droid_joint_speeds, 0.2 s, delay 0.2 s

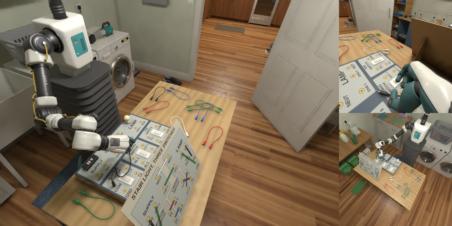R joints 26 34 88 74 -85 -13, 511 -289 127, -17 45 -88, 88 47 7, 9, tips 18 30 106, 18 65 108, 6 43 74, -10 40 66, -22 39 60. Torso joints 445. Base. Camera 913 -711 830, -29 68 -67, 91 41 3

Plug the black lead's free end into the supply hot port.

[-0.04, -0.10, -0.15, -0.10, 0.04, -0.18, 0.90, 0.000, -0.005, 0.000, 0.000, 0.000, 0.000, 0.000, 0.000, 0.000, 0.000, 0.000, 0.000, 0.000, 0.000, 0.000, 0.000, 0.000, 0.000, 0.00]
